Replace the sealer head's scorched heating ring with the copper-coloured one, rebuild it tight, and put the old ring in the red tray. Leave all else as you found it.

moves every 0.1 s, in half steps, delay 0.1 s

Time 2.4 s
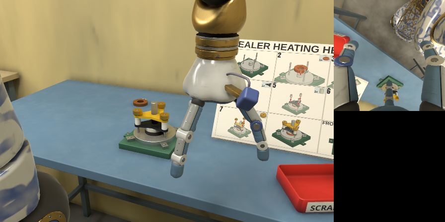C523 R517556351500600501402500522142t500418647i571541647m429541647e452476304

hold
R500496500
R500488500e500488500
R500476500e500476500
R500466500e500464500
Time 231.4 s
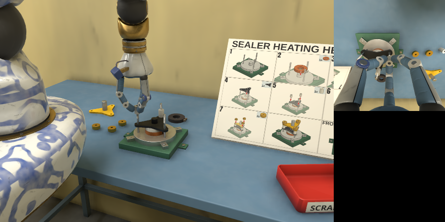C523 R480572430500600499439501580010t500487646i512506646m489506646e473443384

R500534500
R500528500
R500520500t500506497i493495496m507496497
Rt500502499i498498499m502499499
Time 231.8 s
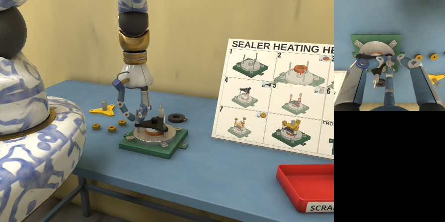C523 R480578430500600499439501580011t500487646i512506646m488506646e476446388

R500502500t500499500i501500500m499500500
Rt500499500i501501500m499501500
Rt500498500i501501500m499501500
hold
hold
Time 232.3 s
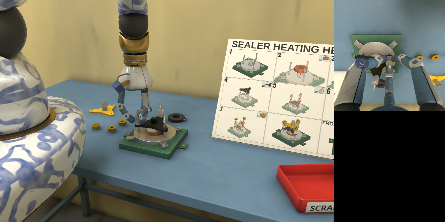C523 R480579430500600499439501579015t500484646i514507646m487508646e476446388

hold
R500480500
R500460500
R498442499i501501500m499500500
R495436502t500499500m499501500
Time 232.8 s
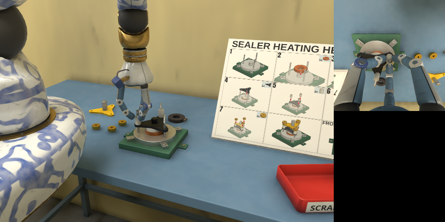C523 R480573430501600499439501580015t500484646i514507646m487508646e472442383

R482454511
R464482521m499501500e486492502
R439512532
R421530539
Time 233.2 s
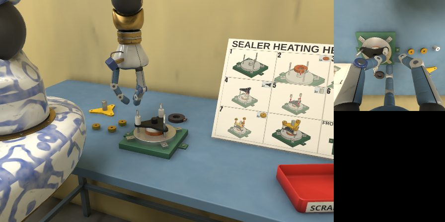C523 R474565433501600500439501580018t500483646i515508646m486509646e467439384

R409540546
R405544549
R403546548
R403544548
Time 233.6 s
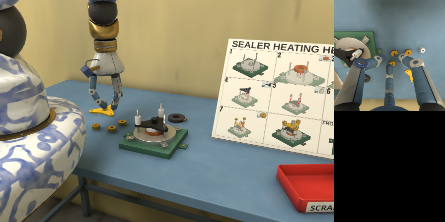C523 R454574442501600499439501580018t500483646i515508646m485509646e464444403

R409542546
R418538540e467532577
R438528531
R460518519
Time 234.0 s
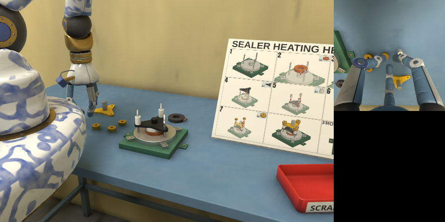C523 R436583451500600499439501579018t500483646i515508646m485509646e457450420

R482508510
hold
R500500500
hold
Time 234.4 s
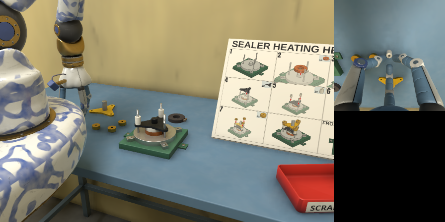C523 R432585453500600500439500580018t500483646i515508646m485509646e455451422

hold
R499518497
R498534495
R499536497
R500528500
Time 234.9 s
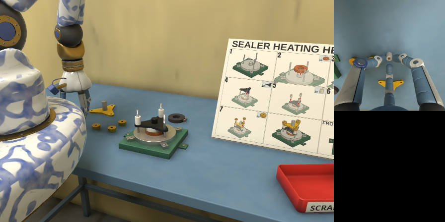C523 R432590453500600499439501579018t500483646i515508646m485509646e454454427

R500516500
hold
hold
Rt500502500i498499500m502499500
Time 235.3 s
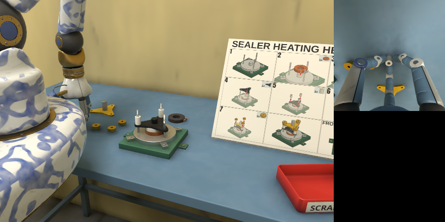C523 R432593453500600500439500579018t500483646i515508646m485509646e453455428

Rt500504500i496498500m504498500
hold
Rt500504500i496498500m504498500
Rt500501500i498499499m502498499
Rt500504498i494496496m506496496
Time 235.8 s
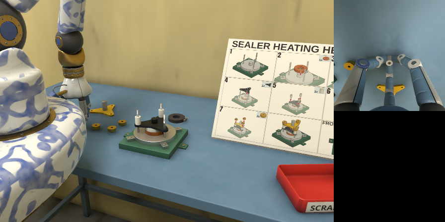C523 R432593453500600500439500579013t500486647i512507647m488508647e453455428

Rt500507496i490494494m510494494
Rt500508496i490494494m510494494
R500498500t500508496
R500492500
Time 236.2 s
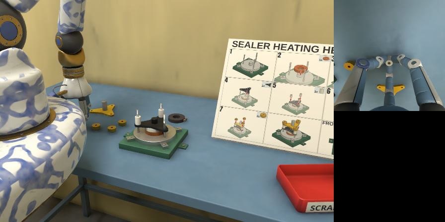C523 R432593453500600500439500579011t500486646i511506646m489507646e453455428

R500482500
R500470500
R501462498
R501466498
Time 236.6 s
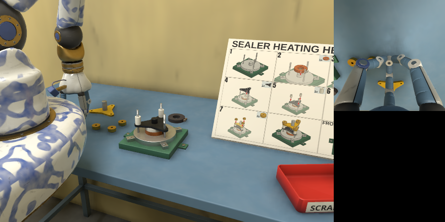C523 R432587453500600500439500579011t500486646i511506646m489507646e454452424

R500472500500500500500
hold
R500496500
hold
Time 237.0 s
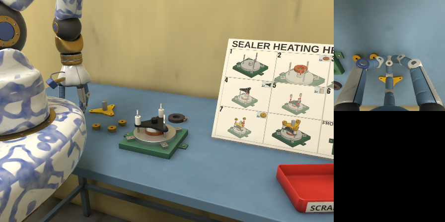C523 R432583453500600500439500579011t500486646i511506646m489507646e455449421

hold
R517492492
R536482484
R560472470
R579464461e542474422
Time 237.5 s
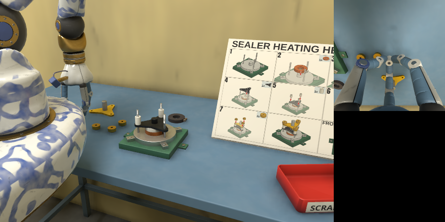C523 R437581451500600500439500579011t500486646i511506646m489507646e458447414

R592458457e544472408
R599456453
R600456454
R599458453
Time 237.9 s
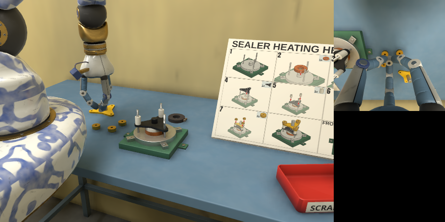C523 R457572441500600500439500579011t500486646i511506646m489507646e466441394

R601462452500500500500
R604470451
R606480452e523506436
R603490453
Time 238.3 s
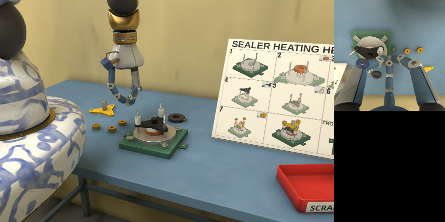C523 R479564431500600501439499579011t500486646i511506646m489507646e469440378

R590498457
R570502466
R541510482
R519518493
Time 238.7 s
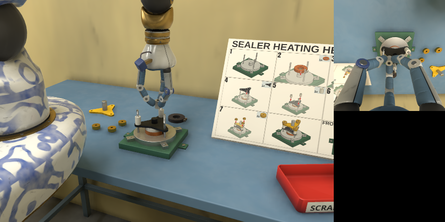C523 R497564423500600500439500579011t500486646i511506646m489507646e474443371

R505514498
hold
Rt500508496i492493495m509495495
hold
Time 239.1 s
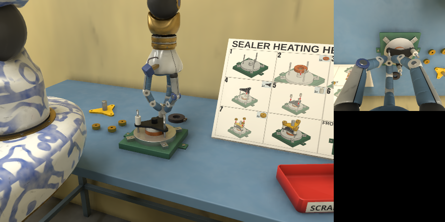C523 R498567422500600500439500579011t500486646i511506646m489507646e475444372

hold
R502502501
R502506501
R502508501
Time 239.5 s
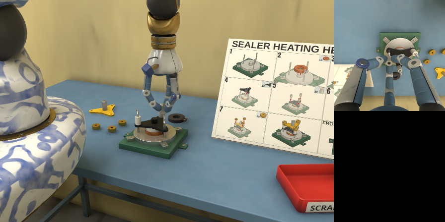C523 R498567422500600500439500579011t500486646i512506646m489507646e476444372

R500508500
R500508500
R500508500
hold
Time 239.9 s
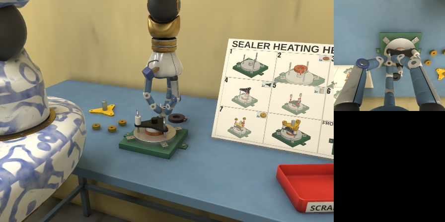C523 R498569422500600500439500579011t500486646i512506646m489507646e477445373

hold
hold
R500514500
R500526500
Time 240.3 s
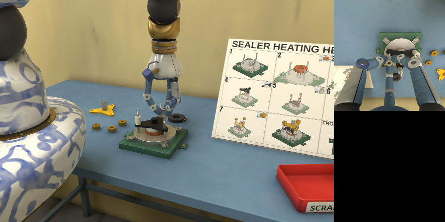C523 R498570422500600500439500579011t500486646i512506646m489507646e478446373

R500534500i491495495m508495496
R498534499
R498528499
R500520500500500500500t500506497i493496497m506496497
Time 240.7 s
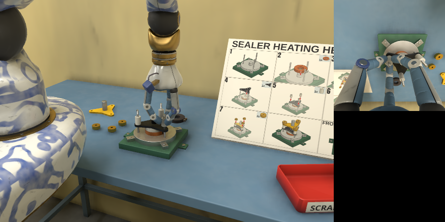C523 R498577422500600500439500579011t500487646i511506646m488507646e482449376

Rt500502499i498498499m502498499
R500502500t500499500i501500500m499500500
Rt500499500m499501500
Rt500498500i502501500m499501500
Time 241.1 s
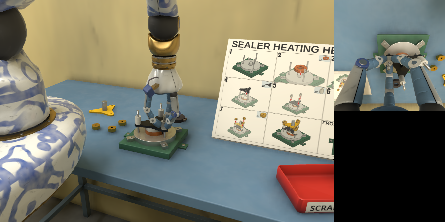C523 R498578422500600500439500579013t500485646i513507646m487507646e483450377

hold
hold
hold
R500480500m499501500
R500460500t500499500i501501500
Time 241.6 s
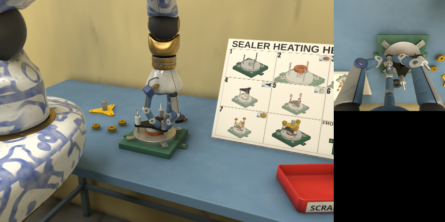C523 R498577422500600500439500580016t500484646i514508646m487508646e482449376

R497444503m498501500
R492438512t500498500i502501500m498501500e468474479
R479454528
R464480545
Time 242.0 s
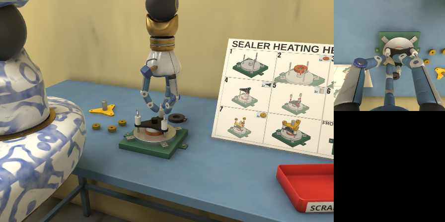C523 R496566425500600500439500580020t500482646i515509646m485509646e475443373

R445502567
R434514582
R430520587
R429522588
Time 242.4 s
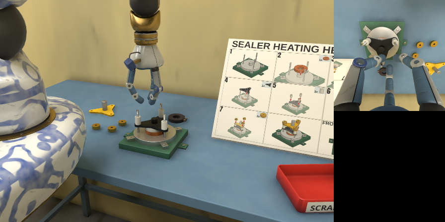C523 R482568441500600500439500580021t500482646i516509646m484509646e475445387

R430522587e504526579
R427524588e501530580
R427524588e494532581
R429524588502498501500
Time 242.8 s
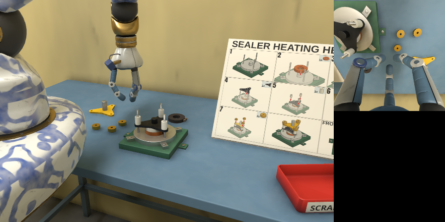C523 R467573460500600499439500580021t500482646i516509646m484510646e474451404

R430524587
R430524585
R432522581
R440520574
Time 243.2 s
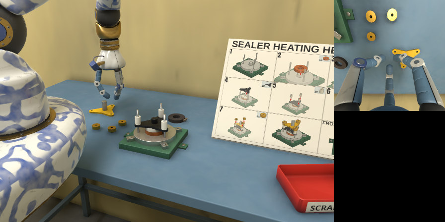C523 R452578478500600499439500579021t500482646i516509646m484510646e470459422

R455514556
R470508537
R485504518
hold
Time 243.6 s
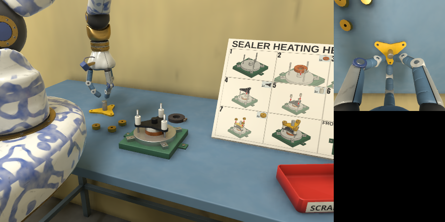C523 R444581486500600500439500579021t500482646i516509646m484510646e466464429

hold
hold
hold
R500520500499500497500
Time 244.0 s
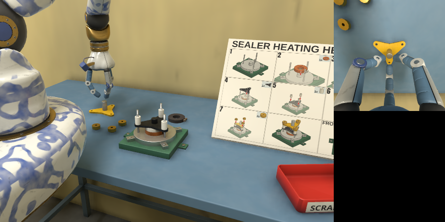C523 R444581486500600500439500579021t500482646i516509646m484510646e466464429

R500540500e502526519
R500542500
R501532498
R500518500
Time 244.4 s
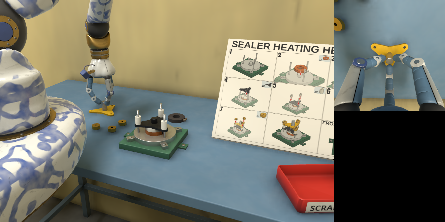C523 R445588486501600499439501579021t500482646i516509646m484510646e466469432

hold
R500500500
Rt500502500i498499500m502499500
Rt500504500i496498500m504497500
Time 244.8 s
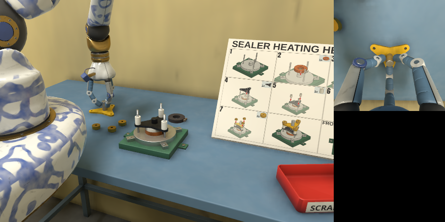C523 R445589486501600500439501579020t500482646i516509646m485509646e466469433

hold
Rt500504500i500501500m504497500
Rt500501500i498499499m501500500
Rt500503498i494496497m505497497
Rt500505497i490494495m508496495
hold
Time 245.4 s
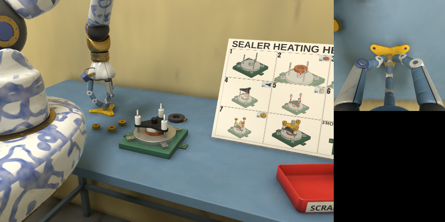C523 R444589486501600500439501579014t500485646i514508646m488507646e466469433

Ri492495496m507496497
R501490498
R500482500
R500468500m507496496
R500460500
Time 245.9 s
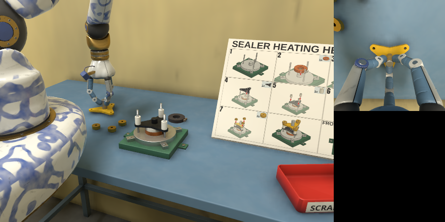C523 R444586486501600500439501579014t500485646i514507646m488507646e466467431

R500462500
R500470500t500507497i490495495m508496495
R500482500i489494495m509495495
Rt500508496i489494494
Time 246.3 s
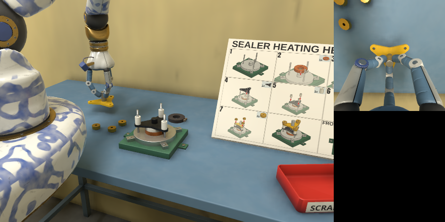C523 R444580486501600500439501579013t500485646i514507646m488507646e466464429

hold
Rm510495495
R502498496
R511492485
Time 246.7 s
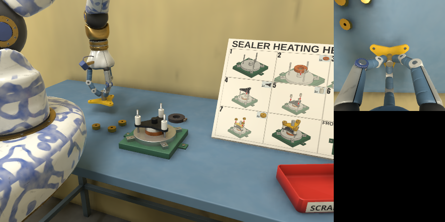C523 R445580486501600500439501579013t500485646i513507646m488507646e466464428

R524484471
R543474449
R558466430
R566462418e528456418
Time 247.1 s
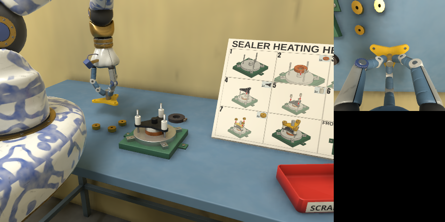C523 R453575476501600500439500579013t500485646i513507646m488507646e469457419

R570460415499502502500
R571460416
R570460413
R570460413
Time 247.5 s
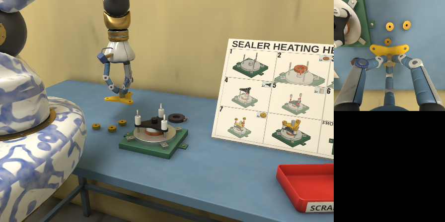C523 R468567458500600500439500579013t500485646i513507646m488507646e473447399

R573462412
R573472412
R570480413
R560490426500502500500e501492441
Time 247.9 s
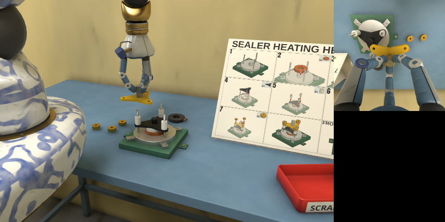C523 R484561440500600500439500579013t500485646i513507646m488507646e471441382

R548498443
R529510465
R514516484
R504512495
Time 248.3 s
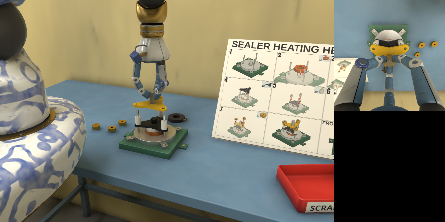C523 R491562431500600501440499580013t500485646i513507646m488507646e473442376

hold
hold
hold
hold
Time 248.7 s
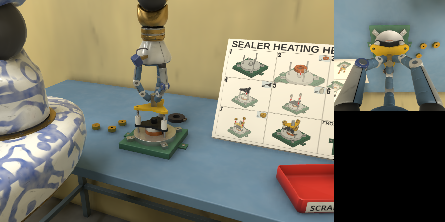C523 R491563431500600500440500580013t500485646i513507646m488507646e473442376

R499498502498500499500
R498500504498498499500
hold
R500502500
R501504498
